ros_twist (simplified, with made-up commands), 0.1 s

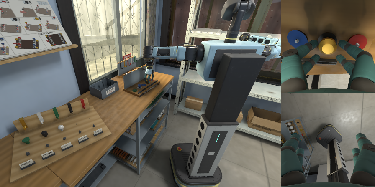R 347 -300 271, 0 0 -100, -68 -73 0, 112, tips 19 -66 131, 19 66 131, -19 66 131, -19 -66 131. L 448 459 54, 0 0 -100, 82 -57 0, 41, tips 19 29 132, 19 -29 131, -19 -28 131, -19 28 131. Base. Camera -832 570 676, 85 -2 -52, -2 -100 0

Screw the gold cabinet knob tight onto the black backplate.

right_twist: {linear: {x: 0.000, y: 0.000, z: 0.000}, angular: {x: 0.00, y: 0.00, z: 0.00}}
right_gripper: {position: 0.112}
right_thumb: {thumb_x: 0.000, thumb_y: 0.000, thumb_z: 0.000}
right_index: {index_x: 0.000, index_y: 0.000, index_z: 0.000}
right_middle: {middle_x: 0.000, middle_y: 0.000, middle_z: 0.000}
right_ring: {ring_x: 0.000, ring_y: 0.000, ring_z: 0.000}
left_twist: {linear: {x: 0.030, y: 0.000, z: 0.001}, angular: {x: 0.00, y: 0.01, z: 2.12}}
left_gripper: {position: 0.041}
left_thumb: {thumb_x: 0.000, thumb_y: 0.000, thumb_z: 0.000}
left_index: {index_x: 0.000, index_y: 0.000, index_z: 0.000}
left_middle: {middle_x: 0.000, middle_y: 0.000, middle_z: 0.000}
left_ring: {ring_x: 0.000, ring_y: 0.000, ring_z: 0.000}
cmd_vel: {linear: {x: 0.000, y: 0.000}, angular: {z: 0.00}}
